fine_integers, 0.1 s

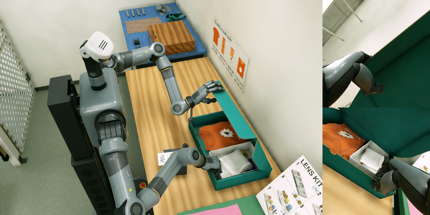R 490 -263 75, 7 0 -100, 100 -2 7, 0, tips 17 39 123, 24 53 125, 6 55 124, -13 55 121. L 617 7 317, 97 2 -24, -24 0 -97, 51, tips 16 -14 123, 27 -81 124, 6 -81 125, -16 -81 121. Base. Camera 150 -935 1214, 12 71 -69, 97 -23 -6
48986,-26301,7466,22017,21659,836,0,1704,3930,12298,2404,5332,12476,560,5462,12395,-1333,5536,12051,61713,739,31650,-13928,13700,-10745,5087,1647,-1358,12335,2668,-8106,12412,560,-8085,12484,-1560,-8064,12104,0,0,0

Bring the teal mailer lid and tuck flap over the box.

48975,-26297,7589,22014,21643,822,0,1956,5527,11694,2326,4374,12089,560,4992,12148,-1341,5444,12028,61166,764,31334,-13953,13682,-10753,4824,1660,-1425,12347,2667,-7922,12394,560,-7750,12433,-1562,-7889,12046,0,0,1
